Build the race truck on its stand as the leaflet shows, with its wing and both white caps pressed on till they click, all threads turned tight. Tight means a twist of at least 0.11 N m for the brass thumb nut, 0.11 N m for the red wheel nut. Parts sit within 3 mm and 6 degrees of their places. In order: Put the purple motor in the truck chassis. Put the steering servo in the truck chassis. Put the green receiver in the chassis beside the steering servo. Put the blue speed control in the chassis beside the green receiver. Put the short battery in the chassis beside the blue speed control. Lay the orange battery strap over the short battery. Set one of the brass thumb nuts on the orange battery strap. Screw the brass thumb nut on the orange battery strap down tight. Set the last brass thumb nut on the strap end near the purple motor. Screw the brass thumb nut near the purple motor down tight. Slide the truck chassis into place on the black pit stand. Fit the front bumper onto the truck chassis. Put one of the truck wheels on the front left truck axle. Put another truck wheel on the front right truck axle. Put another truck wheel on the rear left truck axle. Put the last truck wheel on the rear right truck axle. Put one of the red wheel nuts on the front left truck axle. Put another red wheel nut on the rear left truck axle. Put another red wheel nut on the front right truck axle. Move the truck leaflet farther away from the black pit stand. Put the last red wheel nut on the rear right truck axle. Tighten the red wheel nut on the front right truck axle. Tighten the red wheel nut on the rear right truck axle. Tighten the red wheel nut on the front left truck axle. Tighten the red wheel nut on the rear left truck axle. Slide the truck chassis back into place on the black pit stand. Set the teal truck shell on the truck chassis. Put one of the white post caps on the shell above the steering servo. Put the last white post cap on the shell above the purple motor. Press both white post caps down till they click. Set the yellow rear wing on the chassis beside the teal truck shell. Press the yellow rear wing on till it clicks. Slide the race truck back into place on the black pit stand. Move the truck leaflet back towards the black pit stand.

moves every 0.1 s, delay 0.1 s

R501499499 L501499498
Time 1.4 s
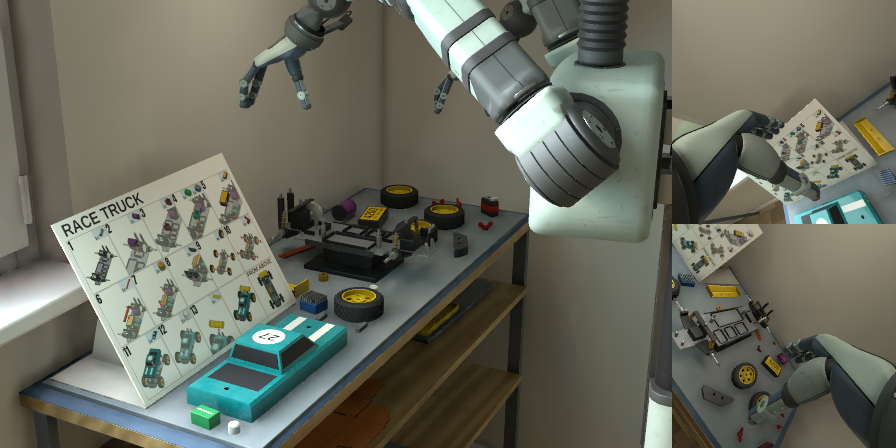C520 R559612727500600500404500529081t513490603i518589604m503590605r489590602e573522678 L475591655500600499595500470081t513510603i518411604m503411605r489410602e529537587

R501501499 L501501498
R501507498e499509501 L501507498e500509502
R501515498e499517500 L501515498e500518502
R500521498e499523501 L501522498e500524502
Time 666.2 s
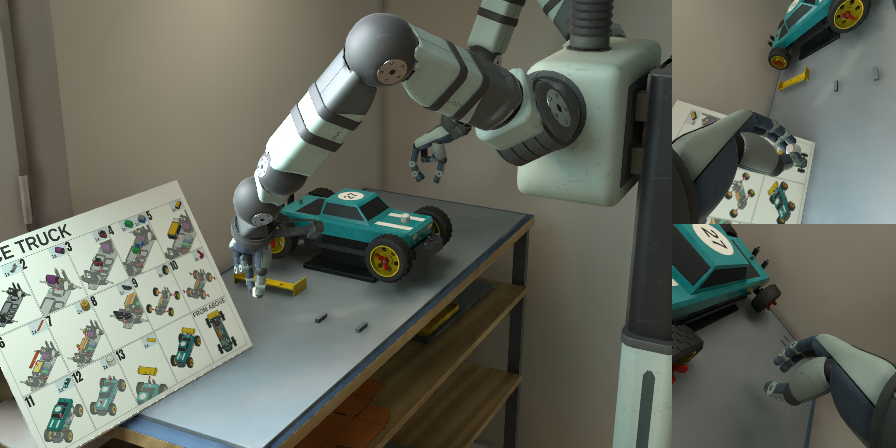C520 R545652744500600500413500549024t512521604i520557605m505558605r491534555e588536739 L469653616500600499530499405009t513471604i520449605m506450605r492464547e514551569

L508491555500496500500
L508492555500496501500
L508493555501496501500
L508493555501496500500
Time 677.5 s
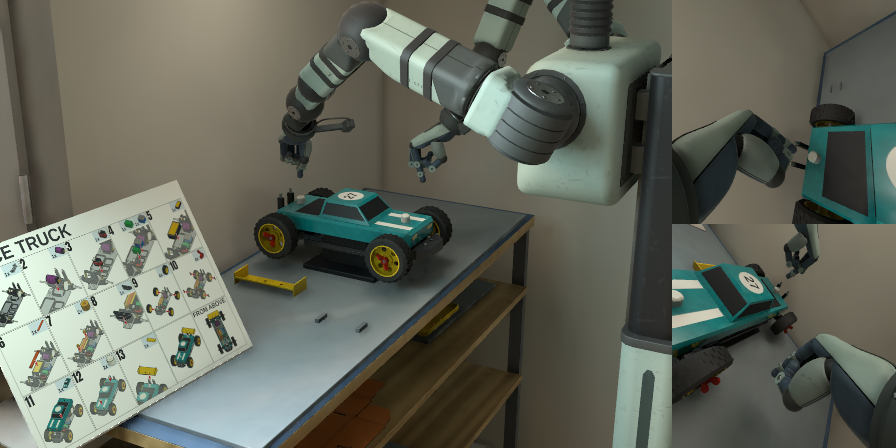C520 R541648731495599491403498525000t518538568i514541605m505537563r491534555e595537744 L481644725499600509524509403000t518462567i514460605m505464563r492466556e511561641

R495497480494482504500 L499500498507519501500
R495497481494482504500 L500501498507519501500
R495497482495482504500 L499502498507518501500
R495498482495482504500 L499503498506515501500
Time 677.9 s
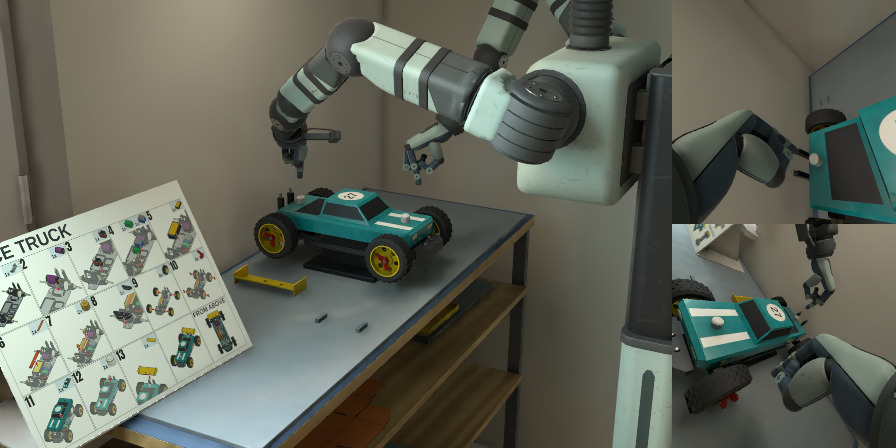C520 R538647723493598482400493500000t518538568i514541605m505537563r491534555e599542750 L480645726502598519498519402000t518462567i514460605m505464563r492466556e506568638

R495499483495483504500 L499503498505512500500
R495499483495483504500 L501502498503507500500
R495499483495483504500
R495498482494483503500
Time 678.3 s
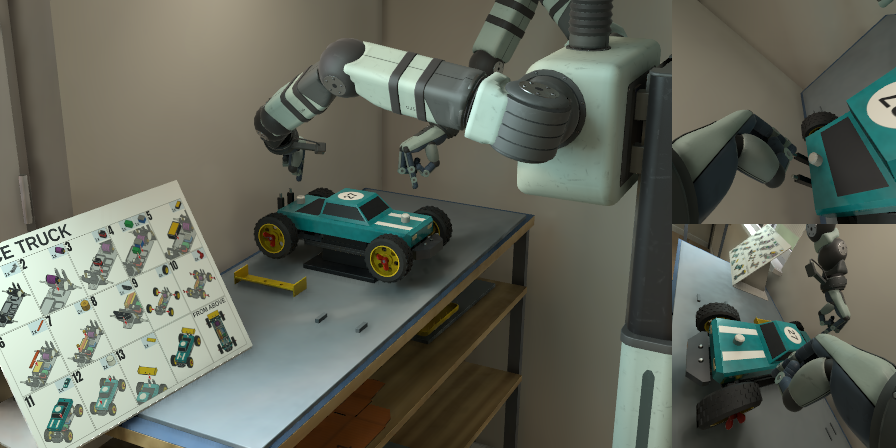C520 R536646716493596473404487476000t518538568i514541605m505537563r491534555e597547753 L480646726504597525484525405000t518462567i514460605m505464563r492466556e505573637

R494498480494482503500
R492498476495482504500
R491498472495483504500
R490497470495486503500
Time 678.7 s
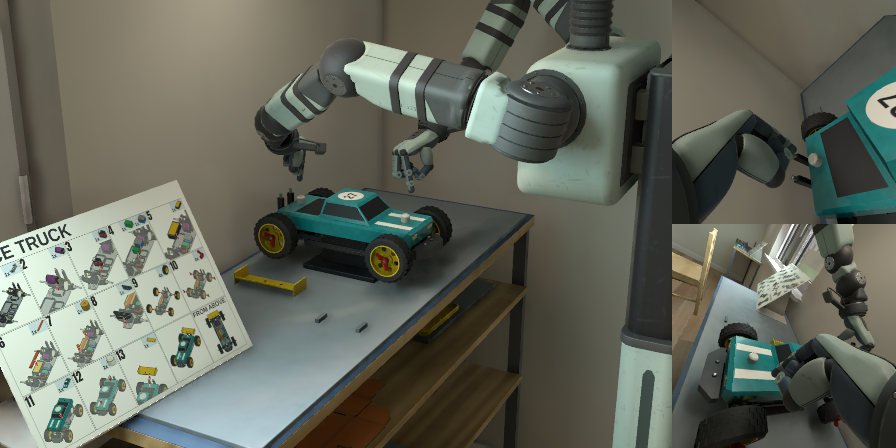C520 R533646707497593464414479454000t518538568i514541605m505537563r491534555e591551753 L480646726504597524484525405000t518462567i514460605m505464563r492466556e505573637

R491497472496489502500
R495498481498494502500
hold
R502499498500500500500
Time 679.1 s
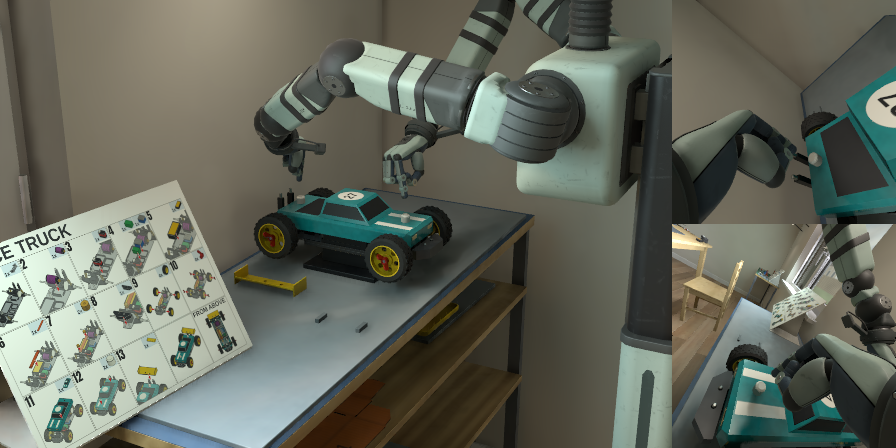C520 R530645698499592460421474444000t518538568i514541605m505537563r491534555e586553752 L480646726504597524484525405000t518462567i514460605m505464563r492466556e505573637

hold
hold
R500500499
L501500499
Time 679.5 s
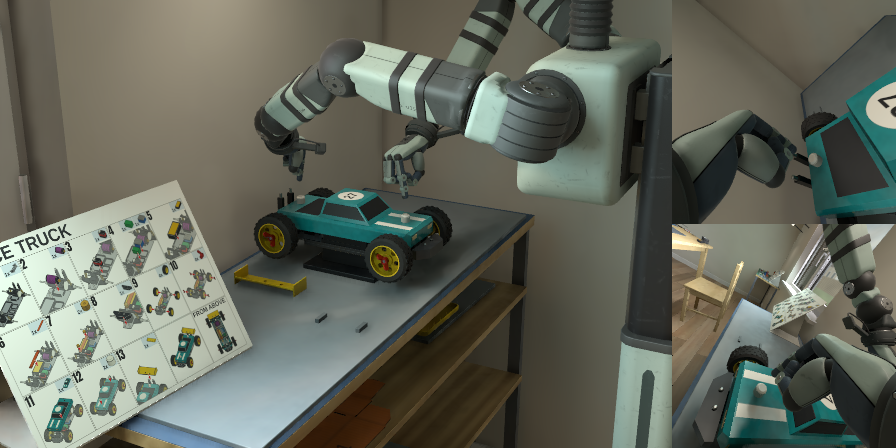C520 R530645698499592460421475444000t518538568i514541605m505537563r491534555e586553752 L480646726504597524484525404000t518462567i514460605m505464563r492466556e505573637

hold
hold
hold
R502506500 L502506499
R502513500 L502512498501500500500
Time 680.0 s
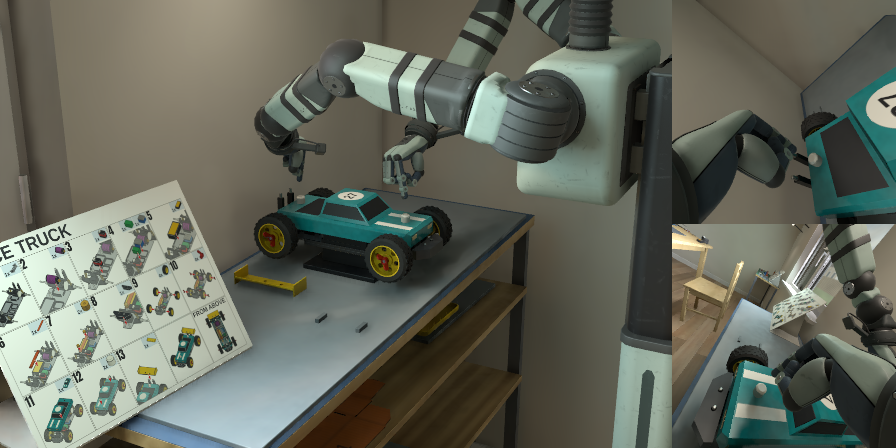C520 R530645698499592460421475444000t518538568i514541605m505537563r491534555e586553752 L480646726504597524484525404000t518462567i514460605m505464563r492466556e505573637

R502516500 L501515498
R502515500 L500513497
R502511500 L501510498
R501507499 L501507498
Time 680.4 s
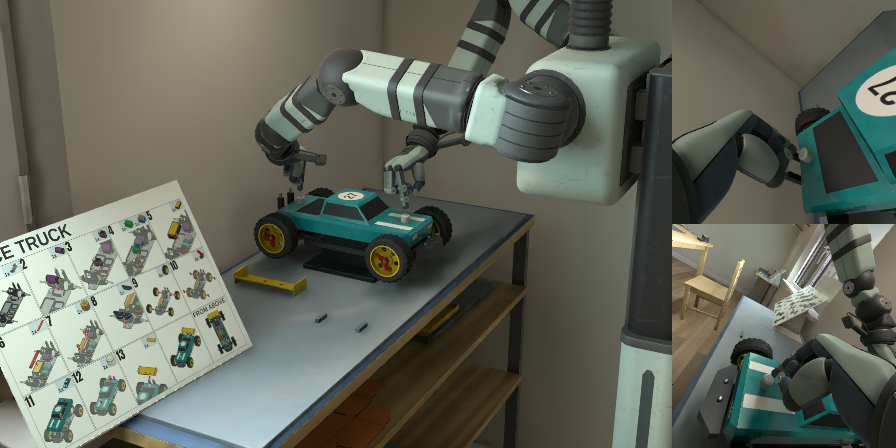C520 R531652698499592460421475444000t518538568i514541605m505537563r491534555e584558753 L480652725505597525484526405000t518462567i514460605m505464563r492466556e504578638

R501505499 L501505498
R502506499 L501506497
R503509500 L501508497i500501500
R503513501 L501512496
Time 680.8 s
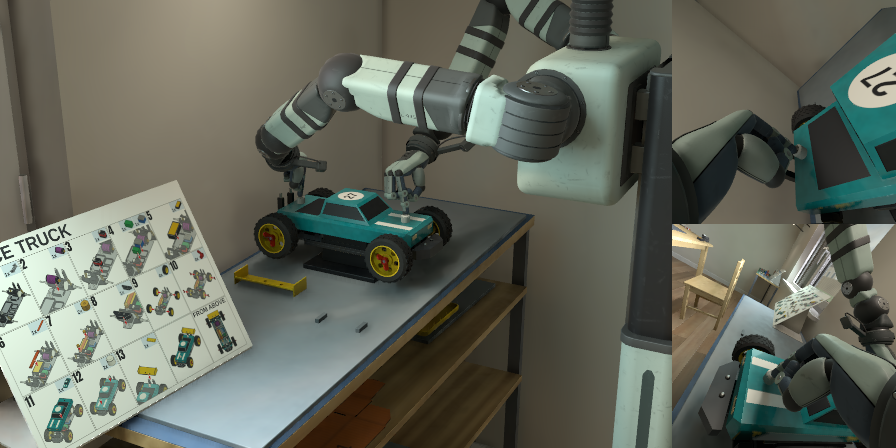C520 R531653698498591459422473444000t518537568i514540605m505537563r491534555e583560753 L480654725504596526484526405000t518462567i514459605m505464563r492466556e504579638

R503517501 L500516496i500501500
R504519501i500499500 L500519496
R505521501501499497500 L500520496
R505523501 L500522495
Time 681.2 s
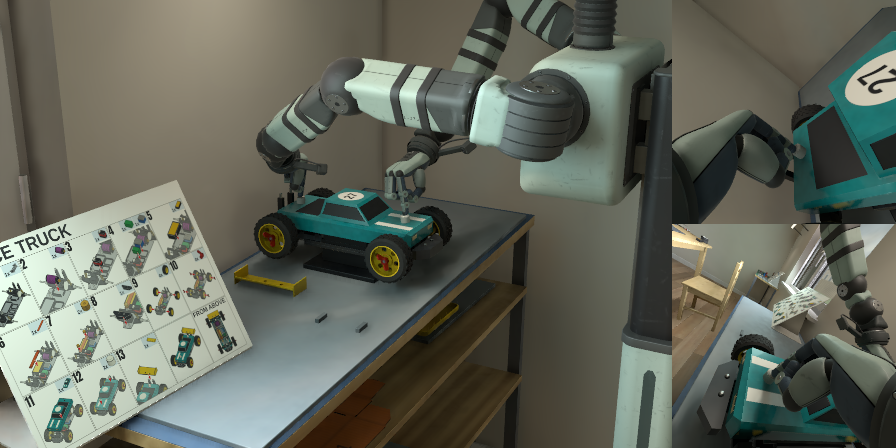C520 R531653698496591459422471444000t518537568i514541605m505537563r491534555e583561754 L480654725503596528484528405000t518463567i514458605m505464562r492466556e504581638

R505522502i500499500 L499522495i501504499
R506522503 L499522494
R496502501500500499500 L497502502500500500500i501506498
L497502503
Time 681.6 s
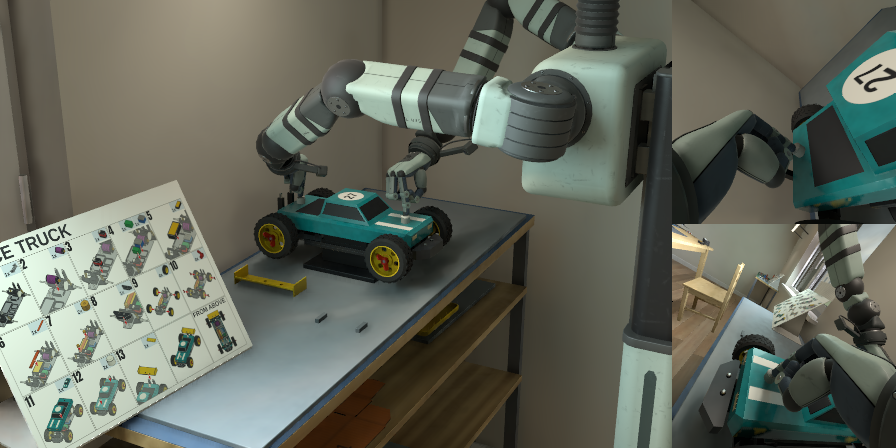C520 R531653699496591458423470444000t518537568i514543605m505537563r491534555e584562754 L480654724503596529483529406000t518463567i514456606m505464562r492466556e504581637

Li501506498
Ri500499500 Li501504499
hold
R502501499i500501500 L502503497i500502499
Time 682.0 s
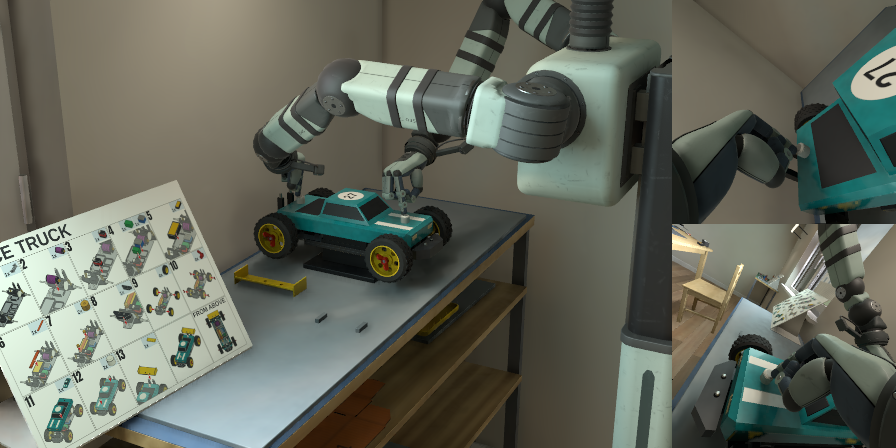C520 R530653699496591458423470444000t518537568i515540604m505537563r491534555e583562754 L479654726503596529483530406000t518463567i515461604m505464562r492466556e504581637

R503495499501500499500 L502497497498500499500i500502499
R504487498502500498500i500499500 L503489496496500499500
R504481496502501497500i500499500 L504482496496500500500
R504480496502501497500 L505480496497500500500i500499500
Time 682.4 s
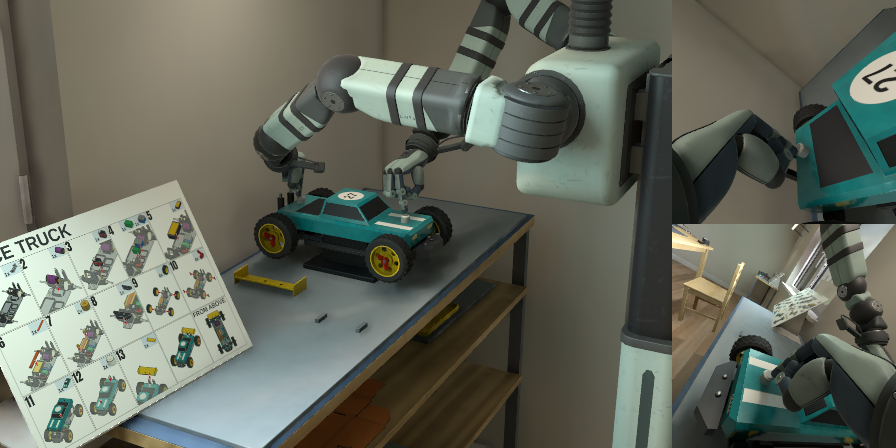C520 R530650699498591459422473444000t518537568i514540604m505537563r491534555e585556753 L479651725504596526484526405000t518463567i515463603m505464562r492466556e504576637

R503487497i500501500 L504487497
R502495499i500501500
hold
L500500500
